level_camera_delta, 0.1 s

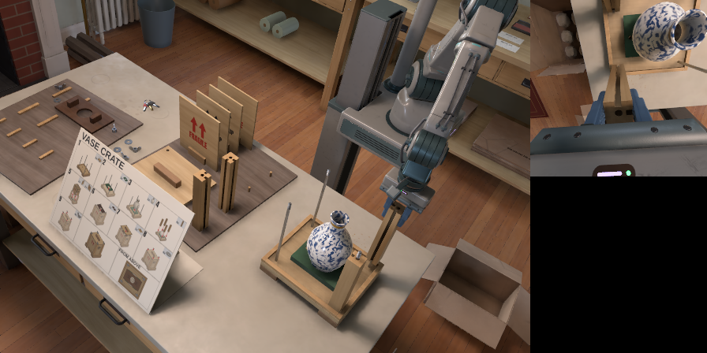R 426 836 757, 0 100 1, -77 0 64, 34. Base. Camera 1095, 9 70 71, 99 -13 0

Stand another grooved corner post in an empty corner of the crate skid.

R501518500500500500490 B500500500
